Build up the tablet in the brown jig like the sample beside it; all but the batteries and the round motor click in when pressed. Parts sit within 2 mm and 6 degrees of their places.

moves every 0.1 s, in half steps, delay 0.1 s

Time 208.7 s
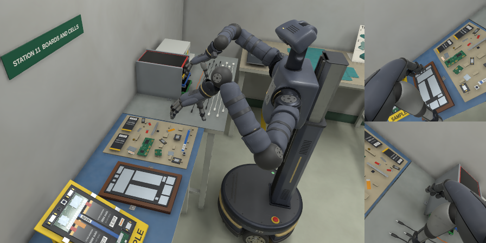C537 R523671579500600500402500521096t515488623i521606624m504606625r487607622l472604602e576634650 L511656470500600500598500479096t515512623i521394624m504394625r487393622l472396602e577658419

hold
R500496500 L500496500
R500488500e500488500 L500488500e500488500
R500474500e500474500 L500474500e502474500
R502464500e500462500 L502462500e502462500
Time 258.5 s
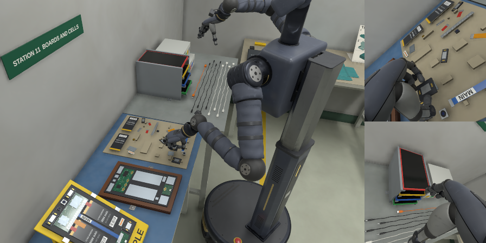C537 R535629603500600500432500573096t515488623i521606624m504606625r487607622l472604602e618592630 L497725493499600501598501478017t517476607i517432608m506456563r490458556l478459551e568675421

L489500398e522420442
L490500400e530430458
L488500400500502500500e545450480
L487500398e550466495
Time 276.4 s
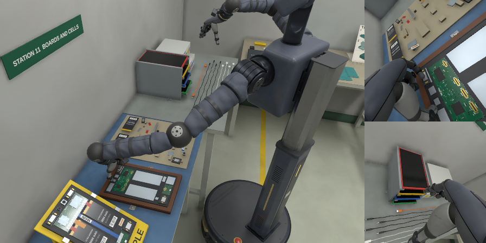C537 R537629603499600500432499573096t515488623i521606624m504606625r487607622l472604602e618592630 L434728456496600492477491403041t515493620i516418618m506457574r490460566l478461559e499658440

hold
L501560494
L500528492
L498496492
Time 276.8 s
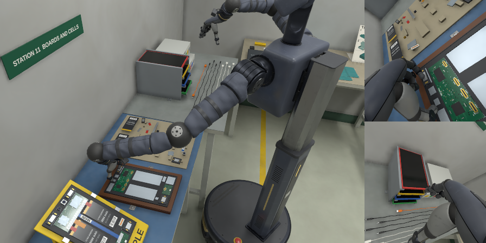C537 R537629603499600500432500574096t515488623i521606624m504606625r487607622l472604602e618592630 L435728456496600492477491403041t515493620i515417619m506457574r490460566l478461559e499658440

L500486498i499483501
L501482506i500493499
L509484521502500500500i501502499
L514492536512500497500i501510499
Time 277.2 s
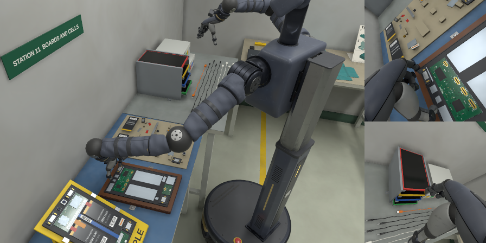C537 R534629603500600500432500574096t515488623i521606624m504606625r487607622l472604602e618592630 L434725455497599487477487404049t515493620i514401621m506457574r490460566l478461559e502656435

L514504542518500496500i501510499
L511508539520498496500t499500500
L506506525i500504500
L504502509504500499500
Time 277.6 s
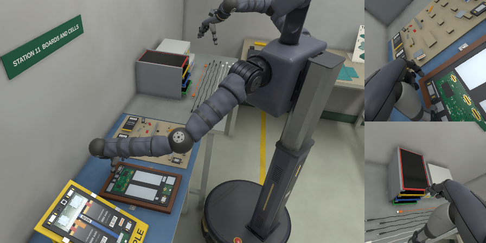C537 R534629603500600500432500574096t515488623i521606624m504606625r487607622l472604602e619591630 L437725464500600500477500403043t514493620i515412620m506457574r490460566l478461559e503659436

Li500501500
Lt501500499
L500500498
L498494498
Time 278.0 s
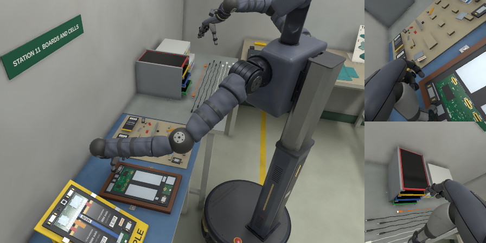C537 R535629603500600500432500574096t515488623i521606624m504606625r487607622l472604602e618591630 L438725465500600500477500403042t515493619i515413620m506457574r490460566l478461559e504660436

L499488496498500500500
L496492484492500502500
L492502467484500504500
L488510458480500504500
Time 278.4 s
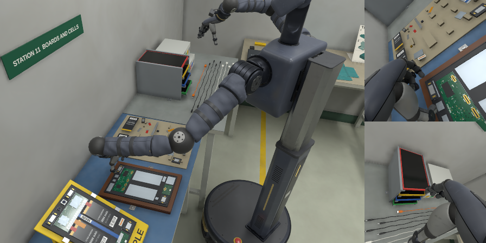C537 R535629603500600500432500573096t515488623i521606624m504606625r487607622l472604602e618592630 L437723462499600496477496403042t515493619i515413620m506457574r490460566l478461559e504659435

L489512459480500504500
L493512477
L498512492496500501500
L500520500
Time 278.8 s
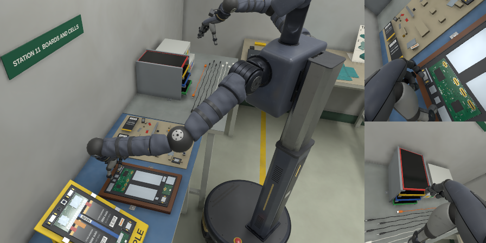C537 R535629603500600500432500574096t515488623i521606624m504606625r487607622l472604602e618592630 L435726455497599486477486404042t515493619i515413620m506457574r490460566l478461559e502657435

L500528500
L502532500
L502540498
L501540496i499496502
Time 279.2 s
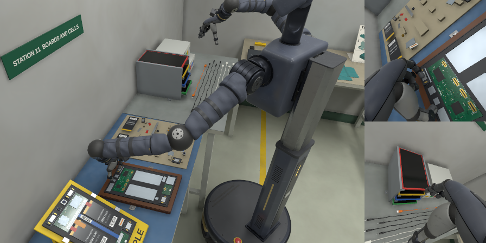C537 R536629603500600500432500574096t515488623i521606624m504606625r487607622l472604602e618591630 L435728456496599487477487404041t515493619i515417618m506457574r490460566l478461559e501658437

R489502496
Li499493504
Li499492504
Li499491505
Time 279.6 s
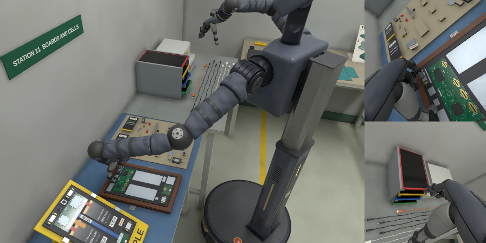C537 R536629603499600500432500574096t515488623i521606624m504606625r487607622l472604602e618592630 L435728456496599489477489403041t515493619i515418618m506457574r490460566l478461559e501658438

L499544494i499490504
L499552494i499489504
L500554492i499487504
L500554492
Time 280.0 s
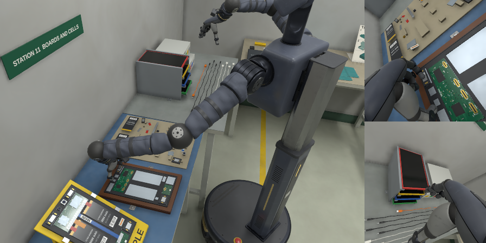C537 R537629603499600500432500573096t515488623i521606624m504606625r487607622l472604602e618592630 L435728456496599490477490403040t515493619i516418619m506457574r490460566l478461559e500658439

L499554494i499486503
Li499485503
R485502497 L501556494i499484502
L501562494
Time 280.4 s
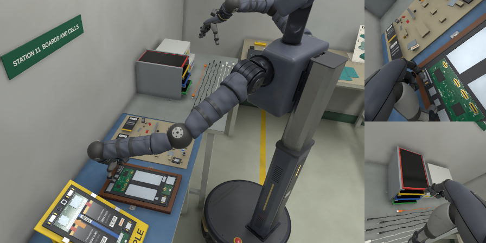C537 R536629603499600500432500573096t515488623i521606624m504606625r487607622l472604602e618592630 L435727456496599491477490403040t515493619i516418620m506457574r490460566l478461559e500658439

L501568494i498483502
L501568494i498482502
hold
R481504496
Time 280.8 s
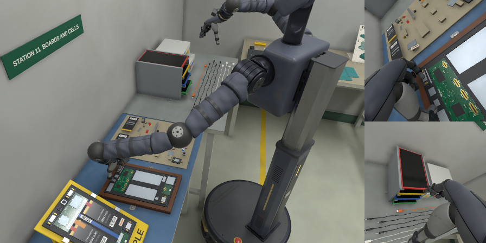C537 R537629603499600500432499573096t515488623i521606624m504606625r487607622l472604602e618592630 L435728456496600492477491403040t515493619i516418618m506457574r490460566l478461559e500658440

Li498481503
L501560494i498481503
L499528494
L499496494
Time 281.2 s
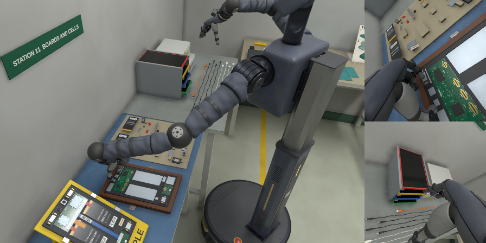C537 R537629603499600500432500574096t515488623i521606624m504606625r487607622l472604602e618592630 L435728456496600491477490403040t515493619i515418619m506457574r490460566l478461559e500658440

L499484496i499482501e513484466
L501482504494500499500
L509484521504500499500i500500499
L514492536512500499500i501511500
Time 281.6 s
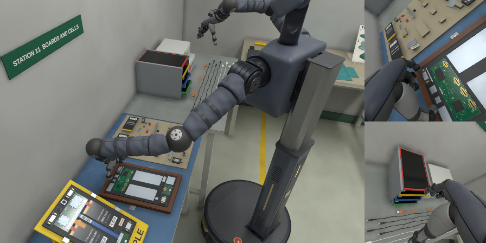C537 R534629603500600500432500574096t515488623i521606624m504606625r487607622l472604602e618592630 L434725455498599487477487404050t515493619i514399621m506457574r490460566l478461559e502656435

L513502540518500496500i501513500
L510508537518500496500
L506506525512500497500i500504499
R500502500
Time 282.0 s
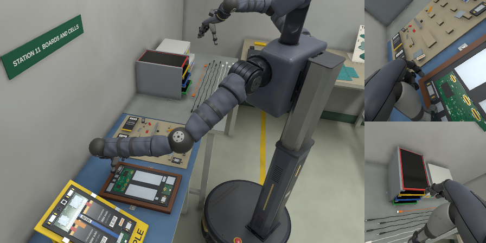C537 R535629603500600500432500574096t515488623i521606624m504606625r487607622l472604602e619591630 L437725464500600498476498403043t515493619i515412621m506457574r490460566l478461559e503659436

hold
L502500500
hold
L500494500
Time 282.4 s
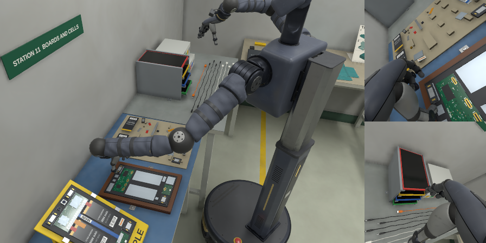C537 R535629603500600500432500574096t515488623i521606624m504606625r487607622l472604602e618592630 L438725465500600500477500403043t515493619i515413620m506457574r490460566l478461559e503659436

L499488496
L496492480492500502500
L490504465484500504500
L488510458480500504500
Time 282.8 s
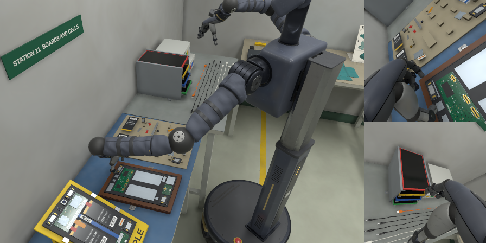C537 R535629603500600500432500574096t515488623i521606624m504606625r487607622l472604602e618592630 L437723462499600496477496403043t515493619i515413620m506457574r490460566l478461559e503658435

L489512461482500504500
L492514475488500503500
L496514493
L500518500
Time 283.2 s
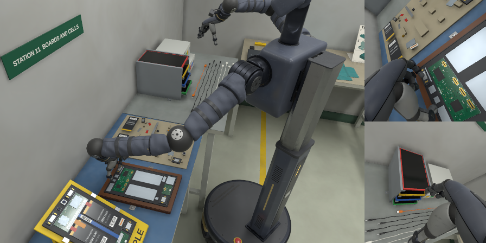C537 R534629603500600500432500573096t515488623i521606624m504606625r487607622l472604602e618592630 L435726455497599486477486404043t515493619i515413620m506457574r490460566l478461559e502656435

L502526500
L502534500
L502540498i500499502
L501540496i500497503
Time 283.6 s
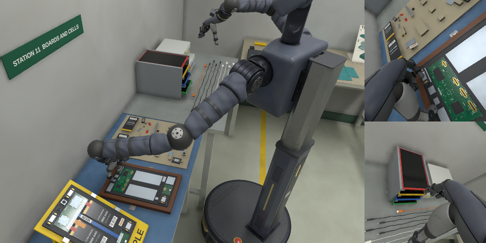C537 R536629603499600500432500574096t515488623i521606624m504606625r487607622l472604602e618591630 L435728456496599488477487404041t515493619i515416618m506457574r490460566l478461559e501657437

hold
Li500494504
Li500493504
L500540492i500491504
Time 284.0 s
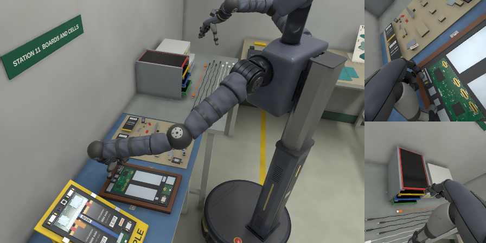C537 R536629603499600500432500574096t515488623i521606624m504606625r487607622l472604602e618592630 L435728456496599490476489403040t515493619i515418618m506457574r490460566l478461559e501657438

L500546492
L501554494i500490504
L503556493i499489504
Li499487504
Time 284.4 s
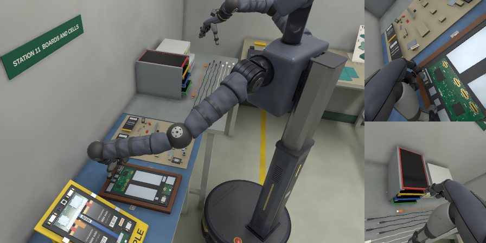C537 R536629603499600500432500574096t515488623i521606624m504606625r487607622l472604602e618592630 L435728456496599491477490403040t515493619i516418619m506457574r490460566l478461559e500657439

hold
Li499485503
L500550490
L500524492i500484503
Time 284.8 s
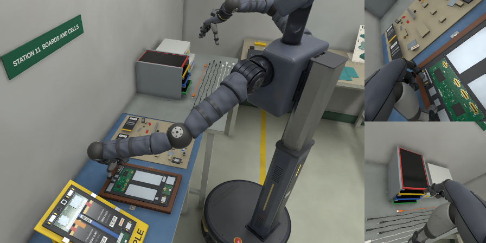C537 R536629603499600500432500573096t515488623i521606624m504606625r487607622l472604602e618592630 L435728456496600491476491403040t515493619i515418619m506457574r490460566l478461559e500658439

L501496494
R489500498 L500484500i500486501
L501480506
L507482521504500499500i500501499
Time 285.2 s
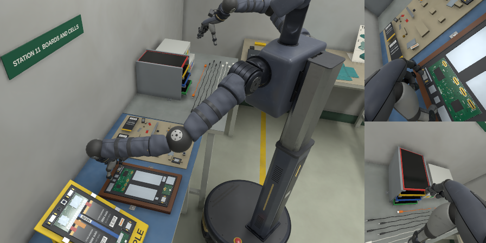C537 R534629603500600500432500573096t515488623i521606624m504606625r487607622l472604602e618592630 L434725455497599487477487404048t515493619i515403622m506457574r490460566l478461559e502657435

L514494534514500497500i500509499
L515506540518498496500i500510499
L511508539518500496500t499500501i500507499
L505506523512500497500
